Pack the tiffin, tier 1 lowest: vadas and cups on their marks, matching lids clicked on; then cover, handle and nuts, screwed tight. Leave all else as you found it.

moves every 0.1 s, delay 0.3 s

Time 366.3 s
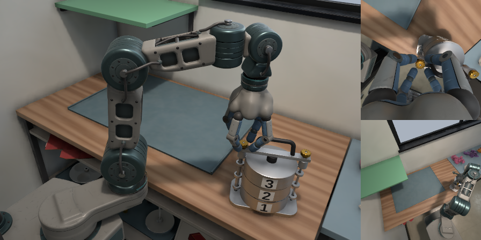C534 R546621400500600500570500429033t500474658i526500658m500526657r474500658e475567396

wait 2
Rt500505500i494500500m500495500r505500500
hold
Rt500506500i494500500m500495500r506500500
Rt500501500i494500500m500495500r506500500
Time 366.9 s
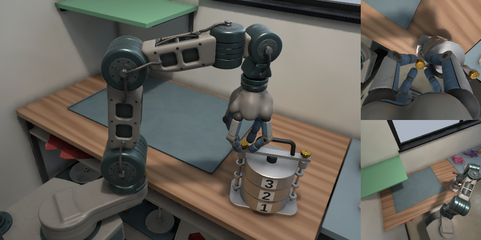C534 R546622400500600500570500429033t500474658i526500658m500526657r474500658e475567396

Ri494500500m500495500r505500500
R500500500i499500499m500495500r500500499
Rt500502499i497500499m500499500r503500499
Rt500512494i481500490m500485492r518500491
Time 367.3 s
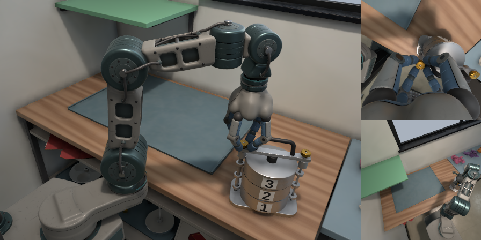C534 R546622400500600500570500429023t500478658i520500658m500520657r480500658e475567396

Rt500523487i466500478m500470480r534500479
Rt500530481i456500465m500459467r544500466
R500502500500501500500i457500466m500461469
R499509501i457500467r542500467
